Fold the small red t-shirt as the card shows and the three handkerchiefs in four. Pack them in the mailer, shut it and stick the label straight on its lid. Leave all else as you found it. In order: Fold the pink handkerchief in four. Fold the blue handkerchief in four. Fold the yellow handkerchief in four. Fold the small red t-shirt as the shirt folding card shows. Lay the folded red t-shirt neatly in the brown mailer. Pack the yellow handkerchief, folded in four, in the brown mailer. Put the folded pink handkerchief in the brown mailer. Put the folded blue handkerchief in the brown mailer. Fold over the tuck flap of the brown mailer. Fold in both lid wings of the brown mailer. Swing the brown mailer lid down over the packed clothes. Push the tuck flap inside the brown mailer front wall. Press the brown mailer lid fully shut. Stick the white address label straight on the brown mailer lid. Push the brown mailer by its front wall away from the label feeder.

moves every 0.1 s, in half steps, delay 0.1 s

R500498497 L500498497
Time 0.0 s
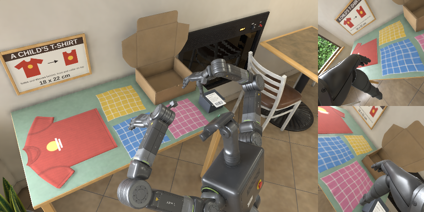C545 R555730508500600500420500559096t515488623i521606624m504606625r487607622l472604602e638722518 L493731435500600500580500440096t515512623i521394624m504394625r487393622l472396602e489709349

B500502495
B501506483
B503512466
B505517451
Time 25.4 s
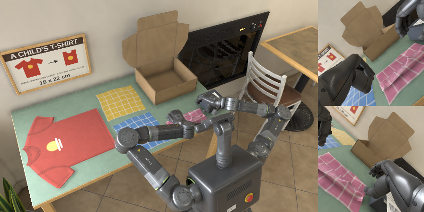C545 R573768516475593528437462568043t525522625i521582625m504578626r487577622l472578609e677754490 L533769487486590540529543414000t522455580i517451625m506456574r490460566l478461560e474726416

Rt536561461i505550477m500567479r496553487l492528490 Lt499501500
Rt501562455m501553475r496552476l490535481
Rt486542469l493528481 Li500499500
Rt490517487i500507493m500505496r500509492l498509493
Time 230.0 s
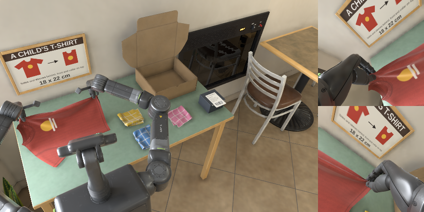C545 R418741506493599513449485585000t515537625i521551626m504552626r487547622l472549610e509711455 L341742460492599512550515415000t515462626i522448626m504448625r487453622l473451610e341719358

R504450499505500503500 L504450499505500503500
R506450498 L504450499504500502500
R506450498503500503500 L504448499504500502500
R506450498503500503500 L505450496504500502500
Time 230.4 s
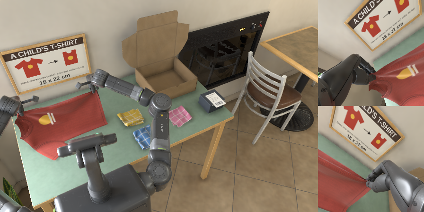C545 R419731506491598516450482584000t515537625i521551626m504552626r487547622l472549610e510708454 L341731460491598516550518415000t515462626i522448626m504448625r487453622l473451610e342715358

R506450498504500502500 L506450495504500502500
R505450496504500502500 L507452496503500503500
R507452496504500502500 L506450498503500503500
R507454496504500502500 L505454496504500502500
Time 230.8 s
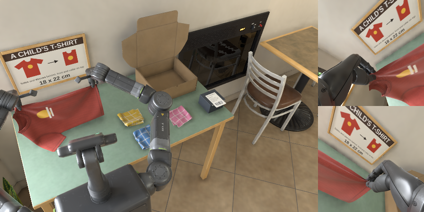C545 R420721506489598518450479584000t515537625i521551626m504552626r487547622l472549610e509704454 L342721460489598518550521416000t515462626i522448626m504448625r487453622l473451610e344710359

R507454496504500502500e500478494 L507454496504500502500e507476502
R505454496503500503500 L507456496504500502500
R507456496503500503500 L505456496
R507462496 L505460496503500503500
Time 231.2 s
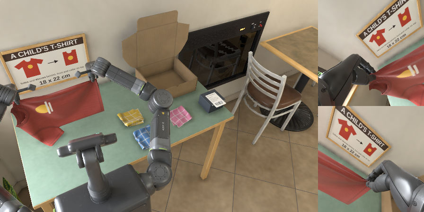C545 R421712505488597521450476583000t515537625i521551626m504552626r487547622l472549610e510700452 L343712459488597521550524417000t515462626i522448626m504448625r487453622l473451610e345706360

R506464498503500500500 L506462498
R505466496504500502500 L505464496504500502500
R505466496 L505468496
R505468496 L506468495
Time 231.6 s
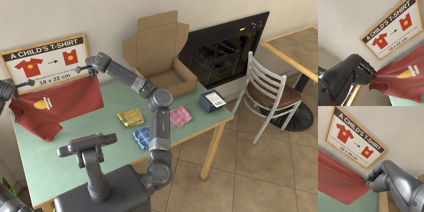C545 R422705505487596523451474583000t515537625i521551626m504552626r487547622l472549610e509697452 L344704459487596523549527417000t515462626i522448626m504448625r487453622l473451610e346702360

R503472495501500502500 L506472495501500502500
R503476495503500500500 L505478496
R503486497 L500486497501500502500
hold
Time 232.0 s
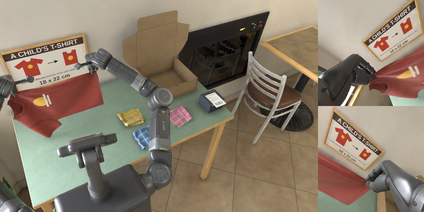C545 R423699505486596524451472583000t515537625i521551626m504552626r487547622l472549610e509695451 L345700459486596524549527417000t515462626i522448626m504448625r487453622l473451610e347700361

R502498499
hold
hold
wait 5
R503506495 L503504495
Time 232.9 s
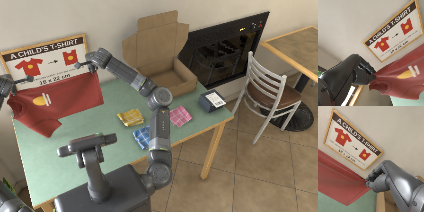C545 R423699505486596524451472583000t515537625i521551626m504552626r487547622l472549610e509695451 L345699459486596524549528417000t515462626i522448626m504448625r487453622l473451610e347700361

R505512493 L506512492
R505516490 L508516491
R506516489 L508516491
R508518488498500501500e517506501 L508518488
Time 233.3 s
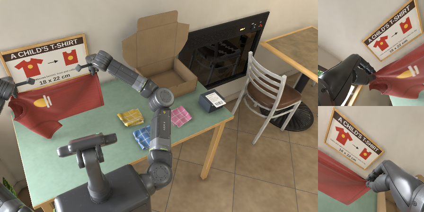C545 R423703504486596524451472583000t515537625i521551626m504552626r487547622l472549610e511697452 L346703458486596524549528417000t515461626i522448626m504448625r487453622l473451610e346703359

R509518486 L507520486
R510518484 L508518485499500498500
R510518484 L510518484e491504487
R510516481 L513516481e491502487
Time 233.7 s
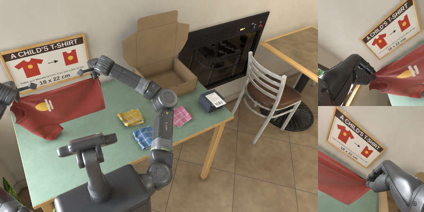C545 R425707501486596524451472583000t515537625i521551626m504552626r487547622l472549610e515699452 L348707455486596524549527417000t515462626i522448626m504448625r487453622l473451610e343705357

R513514478499500498500 L513514478499500498500
R515514474496500498500 L515514474
R515514471 L515514471497500500500
R516514470 L518516471496500498500
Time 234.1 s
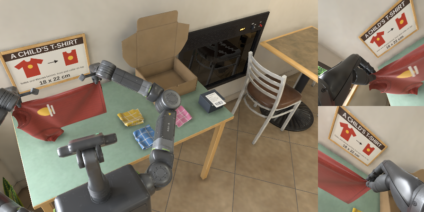C545 R428711496486597522451474583000t515537625i521551626m504552626r487547622l472549610e519701452 L351711450487597523549526417000t515462626i522448626m504448625r487453622l473451610e341706353

R518516471499500498500 L518514471
R517518474496500498500 L518516471497500497500
R516520473496500498500 L516520473496500498500
R516522473496500498500 L516522473496500498500
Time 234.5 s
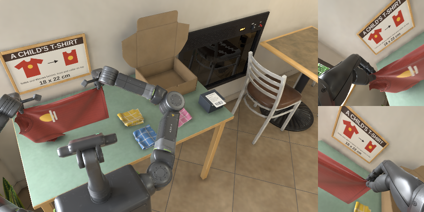C545 R432715490487597520451476584000t515537625i521551626m504552626r487547622l472549610e524703452 L354715444488597520550524416000t515462626i522448626m504448625r487453622l473451610e339708350

R516522473496500495500e519500497 L516524473496500498500
R516524473e516504497 L516524473496500498500
R515524474496500498500e517508498 L515526471496500498500
R515526474496500498500 L515526474496500495500
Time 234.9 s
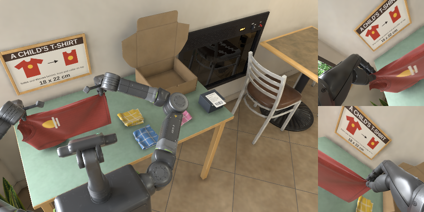C545 R435721485489598518450479584000t515537625i521551626m504552626r487547622l472549610e528704451 L357721439489598518550521416000t515462626i522448626m504448625r487453622l473451610e337711347

R515526474495500497500 L515526474496500495500
R515526471 L516524473496500498500
R516524470495500497500 L518524471496500498500
R518522471495500497500 L518524471495500497500
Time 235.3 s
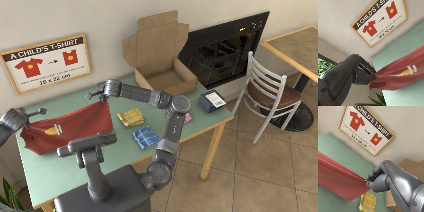C545 R438727479491599514450483585000t515537625i521551626m504551626r487547622l472549610e531706451 L361727433491598515550517415000t515462626i522448626m504448625r487453622l473451610e336714344

R516524473 L518524471495500497500
R516524473496500498500 L515522471495500497500
R518520471495500497500 L515520471495500497500e495502485
R516520470495500497500 L518520471
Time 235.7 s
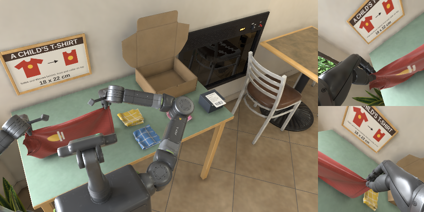C545 R442732473493599511450487585000t515537625i521551626m504551626r487547622l472549610e534708450 L364732427494599511551513415000t515462626i522448626m504448625r487453622l473451610e335715341

R516520473495500497500 L518520471496500498500
R516520473495500497500 L516522473495500497500
R515518474496500495500 L515520474495500497500
R515518474496500495500 L515518474495500497500
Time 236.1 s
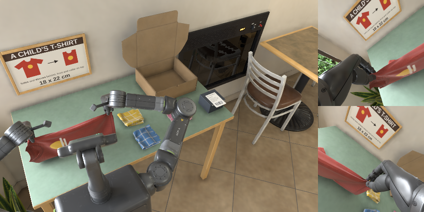C545 R445737467495600508450491586000t515537625i521551626m504551626r487547622l472549610e537710450 L368737421495600508551509415000t515462626i522448626m504448625r487453622l473451610e334717339

R515518474496500498500 L515516474
R515516474496500498500 L514516477496500498500
R514516477496498498500 L514516477495500497500
R513514478496500498500 L513514478
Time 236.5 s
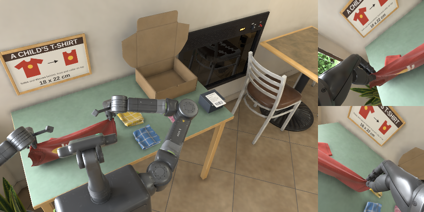C545 R448741462497600505449494586000t515537625i521550626m504551626r487547622l472549610e539711449 L371741416497600505551505414000t515462626i522448626m504448625r487453622l473451610e333718337

R511514480496500498500 L513512478496500498500
R511512480497500497500e510496496 L511512480496500498500
R513512481497500497500 L511512480496500498500
R510510481496500498500 L510512481497500497500
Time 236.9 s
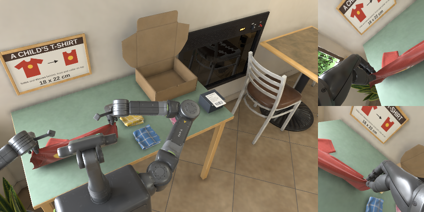C545 R450745458498600503449497586000t515537625i521550626m504551626r487547622l472549610e541711448 L373745412499600502551502414000t515462626i522448626m504448625r487453622l473451610e333719336

R510510484496500498500 L510510484497500497500
R508508485497500497500 L508508485
R508508485 L509506486497502500500
L505504490
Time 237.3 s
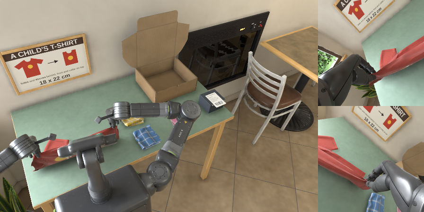C545 R452747455500600500449499586000t515537625i521550626m504551626r487547622l472549610e542712448 L375747409500600500551500414000t515462626i522448626m504448625r487453622l473451610e333720335

L502500496
hold
hold
hold
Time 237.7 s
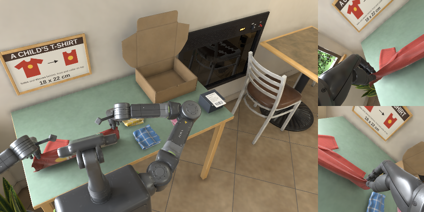C545 R452747455500600500449500586000t515537625i521550626m504551626r487547622l472549610e542712448 L375747409500600500551500414000t515462626i522448626m504448625r487453622l473451610e333720334

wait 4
R495498507496500498500 L495498507499500498500
R492498515495500497500 L490498516496500495500e502494506
R487498522492500497500 L487500522493500495500
R487498525492500497500 L484498522493498495500
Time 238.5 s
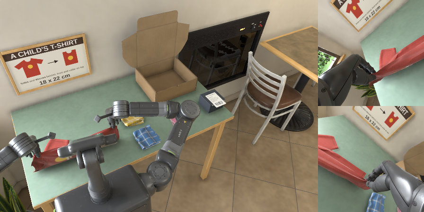C545 R451747458502600496449504586000t515537625i521550626m504551626r487547622l472549610e540712449 L373747412502600497551496414000t515462626i522448626m504448625r487453622l473451610e333720336

R485500526492500494500 L483500523490500495500
R485500526492500494500 L484498524490500495500
R484500527489500494500 L484500527490500495500
R484500527489500494500 L484500527490500495500
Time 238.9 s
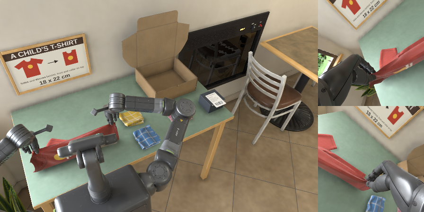C545 R447748464506599489449513585000t515537625i521550626m504550626r487547622l472549610e535712451 L370748417506599490551488415000t515462626i522448626m504448625r487453622l473451610e334720340

R485504526489500494500 L484504527489500494500
R484506524488500492500 L483506526488500492500
R483510526488500492500 L483510526488500492500
R483512526488500492500 L484512524488500492500
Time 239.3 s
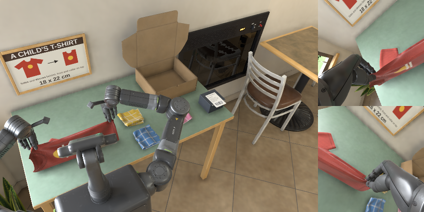C545 R444749469512597480450523583000t515537625i521550626m504550626r487547622l472549610e528712453 L366749423512597480550477416000t515462626i522448626m504448625r487453622l473451610e336720346

R485516526486500493500 L485516526488500492500
R485518526486500493500 L485520526486500491500
R485524526488500492500 L484524524486500493500
R485528526488500492500 L484528524486500493500
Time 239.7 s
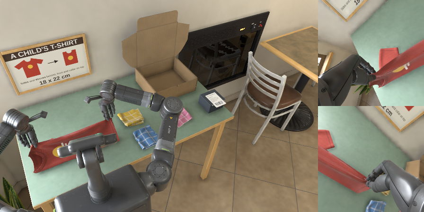C545 R441754475517594470452535580000t515537625i521550626m504550626r487547622l472549610e521714454 L363754429518594471548466419000t515462626i522448626m504448625r487453622l473451610e338721352

R484532524488500492500 L485532526488500492500
R486534523489500494500e460510506 L485534526489500494500
R486534523489500494500e463508503 L486534523489500494500
R487530522490500495500 L487532522490500495500
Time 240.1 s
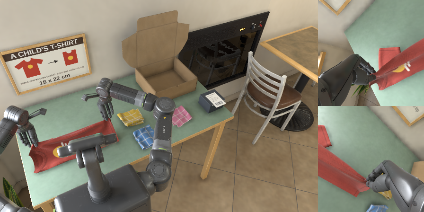C545 R437761480522589461454545577000t515538625i521550626m504550626r487547622l472549610e513716455 L360761434523590462545455423000t515462626i522448626m504448625r487453622l473451610e342724358

R487528519493500495500 L487528522493500495500
R487526519496500495500 L487526519495500497500
R490524519497500497500 L489524518
R490522516496500498500 L490522516497500500500e514502519
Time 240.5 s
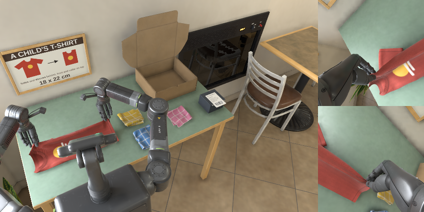C545 R435767485525587457455550574000t515538625i521550626m504550626r487547622l472549610e506719456 L357767439526587458544451425000t515462626i522448626m504448625r487453622l473451610e345726363

R491520514 L492520515496500498500e516500521
R491518514499500498500 L491518514
R492518512497500497500 L494516511499500498500
R495514510 L492512509499500498500
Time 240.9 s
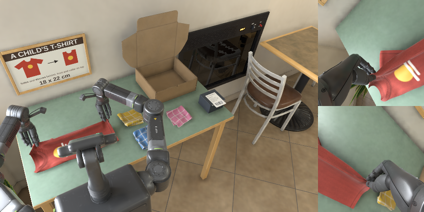C545 R433772488527585455456552573000t515538625i521550626m504550626r487547622l472549610e501721455 L355772442527586456544448426000t515462626i522448626m504448625r487453622l473451610e347727367

R498506504 L497506505499500498500
R501498502500500500500
R502496499
hold
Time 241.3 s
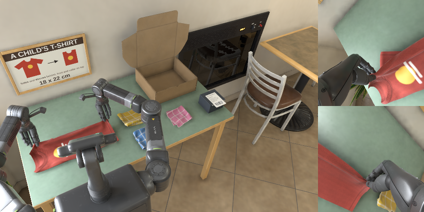C545 R432773489527585454456553573000t515538625i521550626m504550626r487547622l472549610e500721455 L355773443527585455543447427000t515462626i522448626m504448625r487453622l473451610e348727368

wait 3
L500498497
R499498498 L499498498
R497502503 L495502504497500500500
R494506508499500498500 L495506510
